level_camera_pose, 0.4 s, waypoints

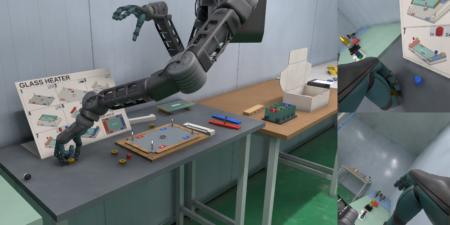R -162 97 1353, -42 70 -58, -40 -71 -58, 96, tips 15 -12 123, 21 106 124, 4 106 125, -13 107 122. L -356 528 1089, 0 100 1, 92 0 40, 15, tips 15 -28 124, 24 -53 125, 6 -64 126, -10 -40 66. Base. Camera 546, 0 31 95, 100 0 0
R459524588458570442460429442096t500500500i500500500m500500500r500500500 L411632522500600501592500540015t500500500i500500500m500500500r500500500 B500500500

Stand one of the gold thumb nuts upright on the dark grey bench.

L411632522500600501592500540000t500494499i500501499m500505498r500500496
